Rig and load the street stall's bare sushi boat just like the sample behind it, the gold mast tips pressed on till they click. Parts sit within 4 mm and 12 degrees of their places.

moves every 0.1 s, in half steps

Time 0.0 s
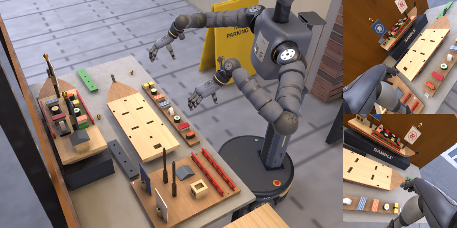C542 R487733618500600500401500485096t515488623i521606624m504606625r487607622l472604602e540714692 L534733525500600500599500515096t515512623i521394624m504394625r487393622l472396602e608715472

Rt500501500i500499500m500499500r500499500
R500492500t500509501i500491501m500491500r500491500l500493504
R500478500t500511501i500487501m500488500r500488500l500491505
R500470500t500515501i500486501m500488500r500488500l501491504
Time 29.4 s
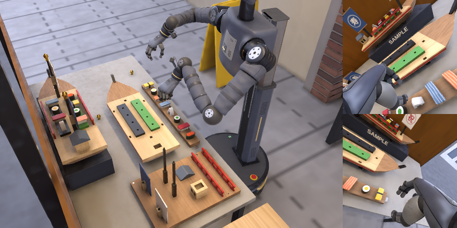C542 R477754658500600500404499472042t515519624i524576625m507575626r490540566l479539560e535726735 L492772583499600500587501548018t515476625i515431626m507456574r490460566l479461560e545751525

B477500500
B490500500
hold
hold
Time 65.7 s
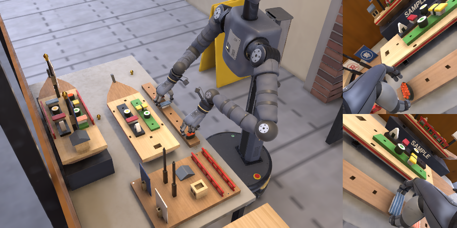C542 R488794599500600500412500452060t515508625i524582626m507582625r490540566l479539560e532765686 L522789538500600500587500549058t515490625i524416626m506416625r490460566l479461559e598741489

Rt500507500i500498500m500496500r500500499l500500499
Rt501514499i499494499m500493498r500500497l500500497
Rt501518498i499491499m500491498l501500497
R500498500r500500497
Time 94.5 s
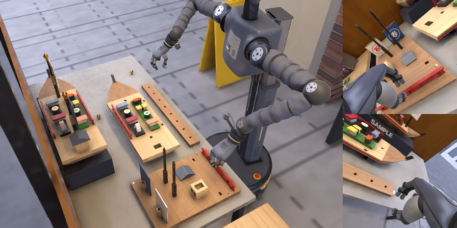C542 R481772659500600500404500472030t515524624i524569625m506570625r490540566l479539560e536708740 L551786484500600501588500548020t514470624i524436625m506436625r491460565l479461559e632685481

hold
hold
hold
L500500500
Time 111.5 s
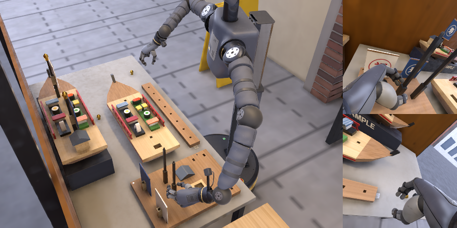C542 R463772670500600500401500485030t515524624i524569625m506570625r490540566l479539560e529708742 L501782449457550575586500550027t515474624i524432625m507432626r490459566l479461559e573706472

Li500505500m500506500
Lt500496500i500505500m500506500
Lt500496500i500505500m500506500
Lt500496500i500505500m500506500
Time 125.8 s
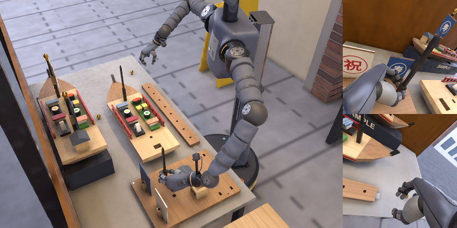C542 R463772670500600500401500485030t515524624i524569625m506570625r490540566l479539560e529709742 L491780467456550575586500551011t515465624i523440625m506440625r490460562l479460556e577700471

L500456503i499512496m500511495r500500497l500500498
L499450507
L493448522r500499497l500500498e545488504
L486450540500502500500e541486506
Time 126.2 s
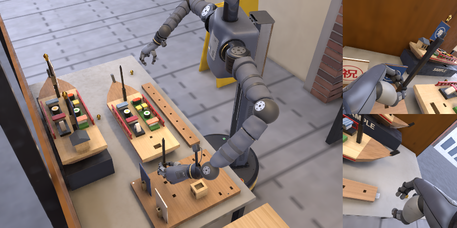C542 R464772670500600500401500485030t515524624i524569625m506570625r490540566l479539560e529709742 L490770470456550575586500551011t515466624i524441625m507440625r490460559l479460554e586698472

Re499498502 L481456564r500499497l500499498e532486507
L475464582e526492505
L472472592
L468476594r500499499l500499499
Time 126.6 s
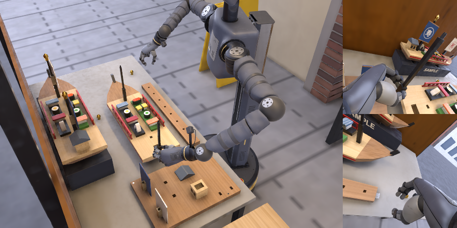C542 R463772670500600500401500485030t515524624i524569625m506570625r490540566l479539560e529709742 L485762488456550575586500550011t515466624i524441625m507440625r490459557l478459552e592696473

L469484595500502500500
L469486595
L475490577r499498499
L483494558
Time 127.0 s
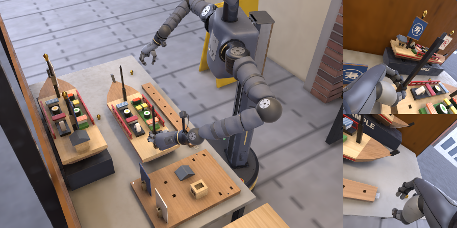C542 R463772670500600500401500485030t515524624i524569625m506570625r490540566l479539560e529709742 L479760506457550575587500550011t515466624i524441625m507440625r490457556l478458551e589697473

L486496547
L486496545
L488498539502502501500
L489500530
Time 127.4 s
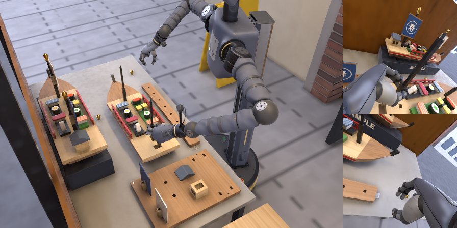C542 R463772670500600500401500485030t515524624i524569625m506570625r490540566l479539560e529709742 L477759515458550576587500549011t515466624i524441625m507440625r489457556l478458551e586700472

L492502527
L493502525
L493502522
L493504522498500499500
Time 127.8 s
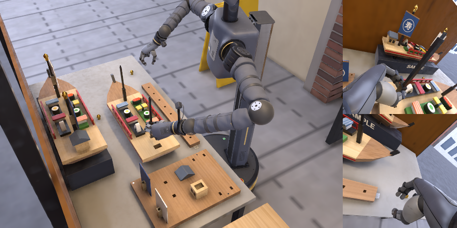C542 R463772670500600500401500485030t515524624i524569625m506570625r490540566l479539560e529709742 L475760521458549576587500549011t515466624i524441625m507440625r489457556l478458551e582699472

L493504522
L493512522
L494522521e463494499
Re501502498 L496520512e476500499
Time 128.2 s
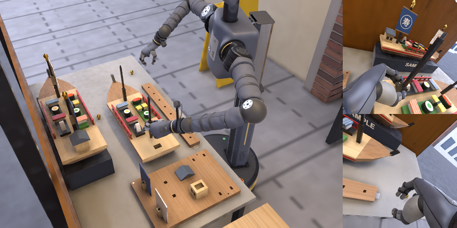C542 R463773670500600500401500485030t515524624i524569625m506570625r490540566l479539560e529709742 L473763525458550576587500549011t515466624i524441625m507440625r489457556l478458551e575697471

hold
hold
L500498500
hold
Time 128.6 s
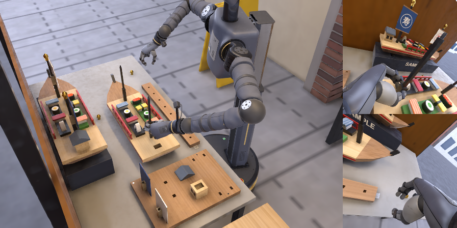C542 R464772670500600500401500485030t515524624i524569625m506570625r490540566l479539560e529709742 L473764525458550576587500549011t515466624i524441625m507440625r489457556l478458551e574697471

L499502502500498500500
L500506503503494500500
L500508503
L502510501t504479492
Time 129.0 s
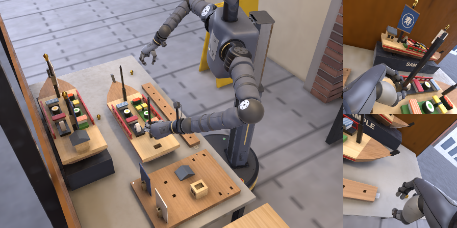C542 R463772670500600500401500485030t515524624i524569625m506570625r490540566l479539560e529709742 L473765526456549575586499551011t515466624i524441625m507440625r489457556l478458551e572697471

L501514498e494506501
L501518498e492508501
L500520500e490508503
L499518502e488508503
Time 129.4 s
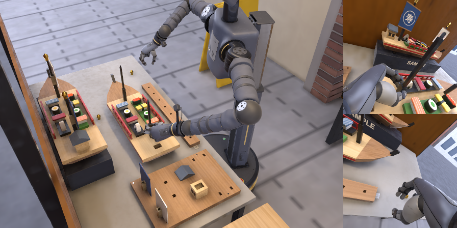C542 R463772670500600500401500485030t515524624i524569625m506570625r490540566l479539560e529709742 L473768526456549575586499551011t515466624i524441625m507440625r489457556l478458551e571699471

L500514500
hold
hold
Lt502481493i498510496m499510496
Lt501491498i499505499m499504499
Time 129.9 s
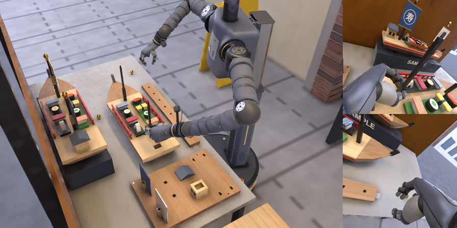C542 R463772670500600500401500485030t515524624i524569625m506570625r490540566l479539560e529709742 L473770526456549575586499551011t516466624i524441625m507440625r489457556l478458551e569699471

Lt500501500i500499500m500499500
Lt500502500i500498500m500498500
Lt500503500i500497500m500497500
Lt500503500i500496500m500496500
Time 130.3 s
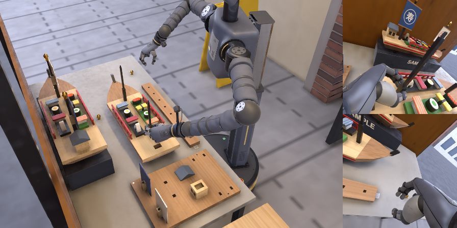C542 R463772670500600500401500485030t515524624i524569625m506570625r490540566l479539560e529709742 L473770526456549575586499551016t516469625i524438625m507437625r489457556l478458551e569699471

Lt500504500i500495500m500496500r500501502l500501501
Lr500502506l501502505
Li499498500r500501504l500501503
Lr501503504l501502505
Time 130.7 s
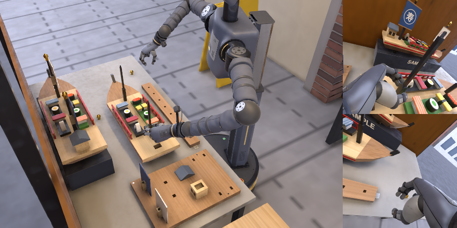C542 R463772670500600500401500485030t515524624i524569625m506570625r490540566l479539560e529709742 L473770526456549575586499551023t515472625i524434625m507434625r490458560l478460555e569699471

Lm499500500r501502504l501501504
L506492489
L515482474r500500502
L525474458497500498500r500500502l500500501
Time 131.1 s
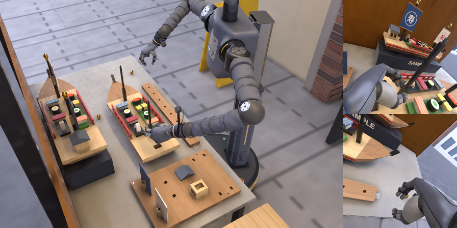C542 R463772670500600500401500485030t515524624i524569625m506570625r490540566l479539560e529709742 L475768522456549575586499551024t515472625i523434625m506434625r491460564l479461559e574699471

L532470449489500494500l500500501
L534476450486500492500e573494506
Re499498502 L530486455485500491500r499499501e554488509
L529496459485502491500e539482505
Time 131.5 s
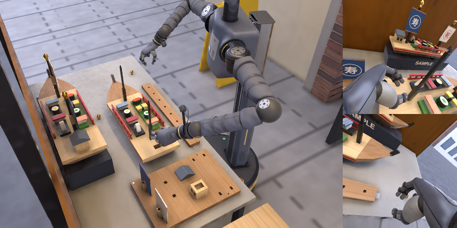C542 R464772670500600500401500485030t515524624i524569625m506570625r490540566l479539560e529709742 L482764511460560569586499551024t515472625i523434625m506434625r490460566l479461560e589697473

Re499498502 L529498459485502491500t500502500i500498500m500498500e528470506
L535500449480500490500t500511500i500490500m500489500e524454508
L548506438475502486500t500519500i500482500m500481500e527448511
L553510432471502485500t500519500i500482500m500482500e527448511
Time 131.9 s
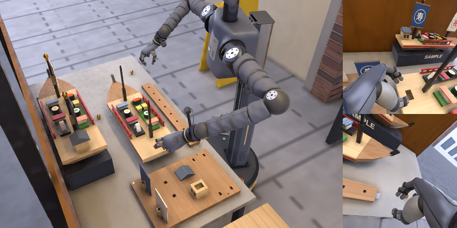C542 R463772670500600500401500485030t515524624i524569625m506570625r490540566l479539560e529708742 L490765500465572561586499551042t515482625i524424626m506424625r490460566l479461560e595689475

L558516429469502484500e523456513
L561520425468500483500e518458509
L561524425469500481500
L559526427469500481500
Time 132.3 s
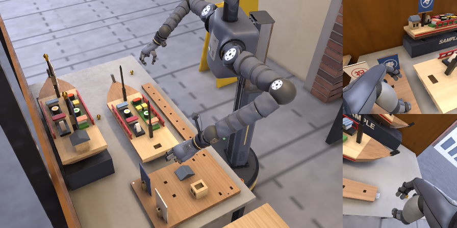C542 R463772670500600500401500485030t515524624i524569625m506570625r490540566l479539560e529708742 L505771482478589540587500550066t515494625i524413626m506413625r490460566l479461560e599679477

L559526427468502483500
L561526428468502483500
L561524425468500483500
L558526429468500483500
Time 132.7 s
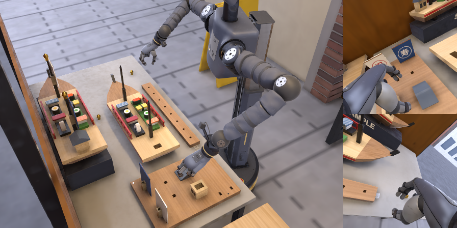C542 R463772670500600500401500485030t515524624i524569625m506570625r490540566l479539560e529708742 L519777465490598517587500549066t515494625i524413626m506413625r490460566l479461560e603677479

L554528433471502482500
L545526446475502486500
L530526465481500488500
L514520483489500494500
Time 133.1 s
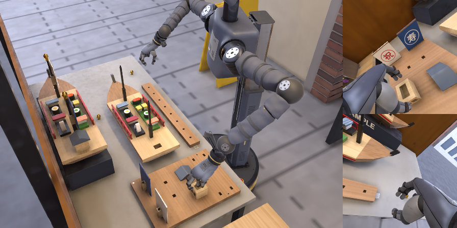C542 R463772670500600500401500485030t515524624i524569625m506570625r490540566l479539560e529708742 L527783454500600501587500549066t515494625i524413626m506413625r490460566l479461560e607681480

L505508494
hold
L500500500
hold
L499508502
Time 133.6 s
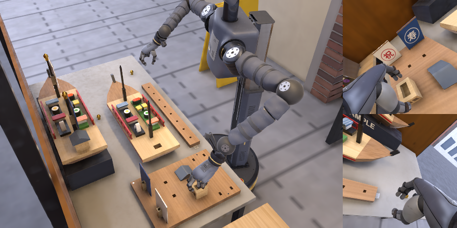C542 R463772670500600500401500485030t515524624i524569625m506570625r490540566l479539560e529708742 L527783453500600500587500549066t515494625i524413626m506413625r490460566l479461560e607682480

L499520502
L499528502
L499528502
L499520502
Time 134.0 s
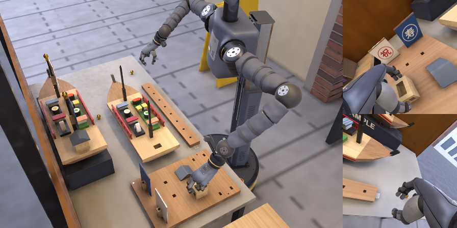C542 R463772670500600500401500485030t515524624i524569625m506570625r490540566l479539560e529708742 L527788454500600500587500549066t515494625i524413626m506413625r490460566l479461560e606686479

hold
hold
hold
L500500500t500495500i500504500m500505500
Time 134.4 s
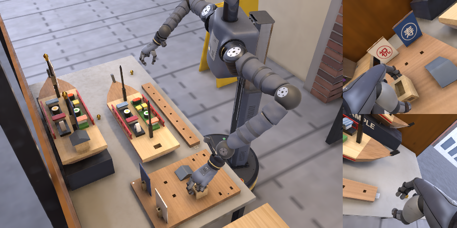C542 R463772670500600500401500485030t515524624i524569625m506570625r490540566l479539560e529708742 L527789454500600500587500549066t515494625i524413626m506413625r490460566l479461560e606687479

hold
Li500504500m500505500
Lt500496500i500505500m500505500
Lt500496500i500505500m500505500
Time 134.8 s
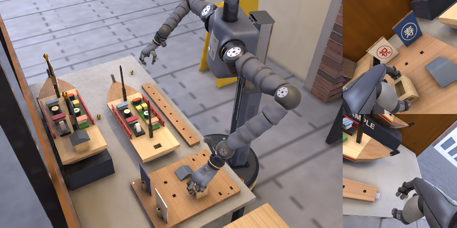C542 R463772670500600500401500485030t515524624i524569625m506570625r490540566l479539560e529708742 L527790454500600500587500549057t515490625i523418626m506418625r490460566l479461560e606687479

Lt500501500i500505500m501500500
Lt500497500i500501500m500501500
Lt500489499i500503500m500504499r500500498l500500498
Lt501482498i499506499m500508498r500500497l501500497
Lt501482498i499508499m500509498
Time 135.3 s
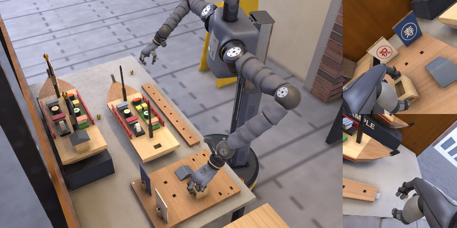C542 R463772670500600500401500485030t515524624i524569625m506570625r490540566l479539560e529708742 L527790454500600500587500549054t515488624i524420626m506419625r490460564l479461558e606687479

L500490500t501482498i499510499m500510498r500500497l501499497
L500474500r500500497
L495460506t501482498l500500498
L484452521r500500497l500500498
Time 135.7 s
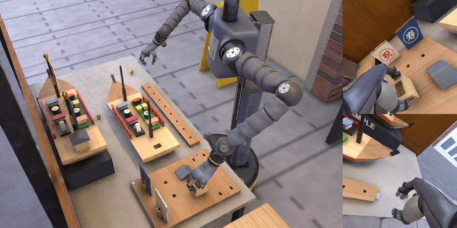C542 R463772670500600500401500485030t515524624i524569625m506570625r490540566l479539560e529708742 L526783455500600500587500549053t515488624i523420626m506420625r490460561l479460555e607684480

L468454541
L449464562r500499497l500499498
L437472575
L433478580r500499498l500499498
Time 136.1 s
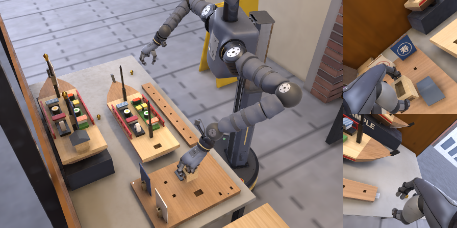C542 R463772670500600500401500485030t515524624i524569625m506570625r490540566l479539560e529708742 L515776469500600500587500549053t516488624i523420626m506420625r490459558l478459553e606684479

L435480581
L433480582
L433482582r500499499l500499499
L433482582
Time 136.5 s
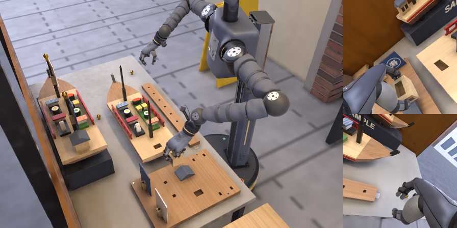C542 R463772670500600500401500485030t515524624i524569625m506570625r490540566l479539560e529708742 L501772487500600500587500549053t516488624i523420626m507420625r490459557l478458551e595691474

L433482582
L433482582r500498499
L437486578
L441494573
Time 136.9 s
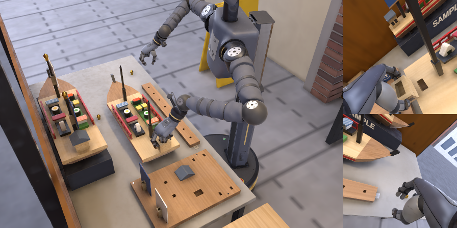C542 R463772670500600500401500485030t515524624i524569625m506570625r490540566l479539560e529708742 L488769502500600500587500549053t516488624i523420626m507420625r490457556l478458551e576699471

L455508558
L472520536
L488522516
hold
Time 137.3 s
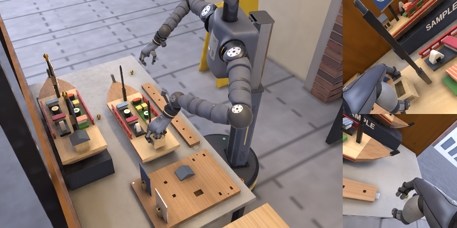C542 R463772670500600500401500485030t515524624i524569625m506570625r490540566l479539560e529708742 L481772511500600500587500549053t516488624i523420626m507420625r490457556l478458551e564704472

L500502500
hold
hold
L499502502
L499506502
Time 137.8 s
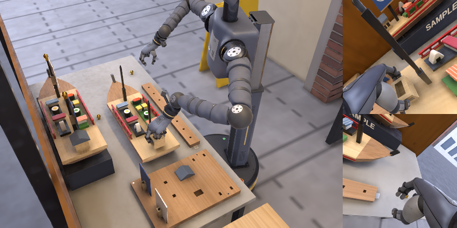C542 R463772670500600500401500485030t515524624i524569625m506570625r490540566l479539560e529708742 L481772511500600500587500549053t516488624i523420626m507420625r490457556l478458551e563705472

L500510503
L500512500
L500512500
L500512500
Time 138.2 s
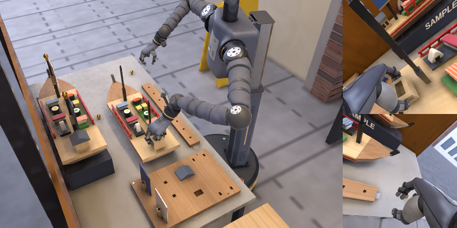C542 R463772670500600500401500485030t515524624i524569625m506570625r490540566l479539560e529708742 L481775512500600500587500549053t516488624i523420626m507420625r490457556l478458551e562706472

L500512500
L500510500
hold
L502502501
hold
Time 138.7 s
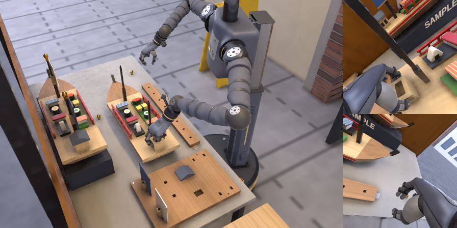C542 R463772670500600500401500485030t515524624i524569625m506570625r490540566l479539560e529708742 L481777512500600500587500549053t516488624i523420625m507420625r490457556l478458551e562706472

hold
Lt500486499i500507500m500507499
Lt500495500i500502500m500502500
Lt500501500i500499500m500499500
Lt500502500i500498500m500498500
Lt500503500i500497500m500497500
Lt500504500i500496500m500496500
Lt500503500
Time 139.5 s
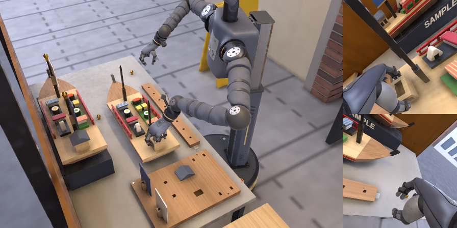C542 R463772670500600500401500485030t515524624i524569625m506570625r490540566l479539560e529708742 L481777512500600500587500549059t515491625i524417626m507417625r490457556l478458551e562706472

Lt500501500r500502504l501502503
L500496500l501503504
L500476500502502501500r500502507l500501504
L501456498502504501500l500501502
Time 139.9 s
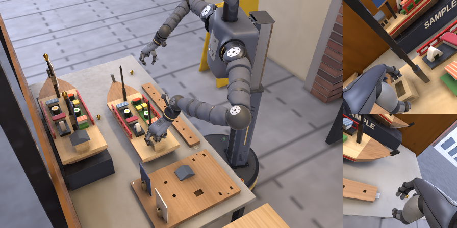C542 R463772670500600500401500485030t515524624i524569625m506570625r490540566l479539560e529708742 L481775512499600501588500548063t515493625i524415626m507415625r490459560l478460554e563706472

L506450492500516500500r500500503l500500502
L513456487500532500500t500501500i500498500m500498500r500500502
L522468479500538500500r500500502l500500502
L531482471500538500500
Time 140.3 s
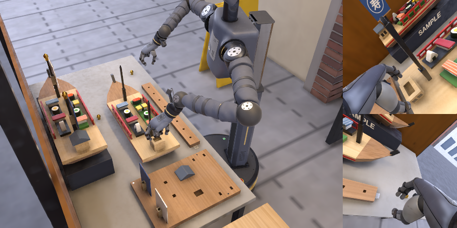C542 R463772670500600500401500485030t515524624i524569625m506570625r490540566l479539560e529708742 L483767510500600501594500533064t515493625i524414626m507414625r490459563l478460556e573700471

L536496467500538500500r500500502l500500502
L537504465500538500500
L534508466500538500500r500501501
L534512466500538500500l501500501
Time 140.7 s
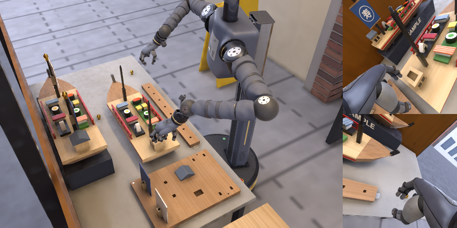C542 R463772670500600500401500485030t515524624i524569625m506570625r490540566l479539560e529708742 L491766502500600501600500502066t515494625i524413626m507413625r490459566l478460558e587694472

L534514466500540500500l501501501e539490508
L534516466500540500500
L533516467500538500500
L535520469498538499500
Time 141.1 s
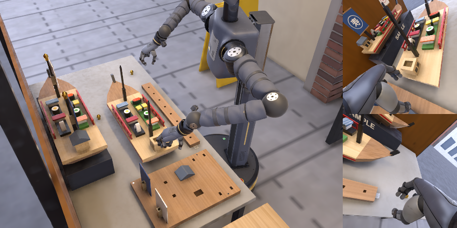C542 R463772670500600500401500485030t515524624i524569625m506570625r490540566l479539560e529708742 L498769495500600501597500476066t515494625i524413626m507413625r490460566l479461559e594692474

L533522470498540499500
L531522471500540500500
L531522471502540501500
L529524472500540500500
